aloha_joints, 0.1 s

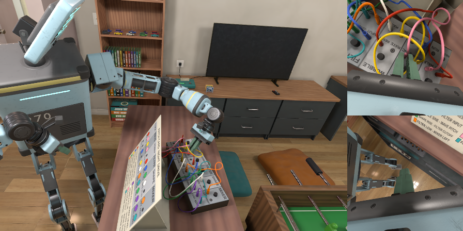R joints 99 31 -78 131 -86 69 -9, 287 8 185, -16 50 -85, 95 30 0, 0. L joints 57 72 -40 66 115 -92 -102, 429 521 72, 2 -63 -78, -100 -2 -1, 8. Torso joints 470. Base. Camera 1005 -9 781, -68 48 -55, 54 84 7
[0.994, 1.257, -0.703, 1.158, 2.013, -1.604, -1.777, 0.08, 1.727, 0.542, -1.369, 2.280, -1.510, 1.205, -0.165, 0.00, 0.470, 0.000, 0.000, 0.000]

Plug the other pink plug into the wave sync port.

[0.995, 1.246, -0.714, 1.151, 1.988, -1.595, -1.776, 0.00, 1.732, 0.536, -1.367, 2.274, -1.507, 1.208, -0.164, 0.00, 0.469, 0.000, 0.000, 0.000]
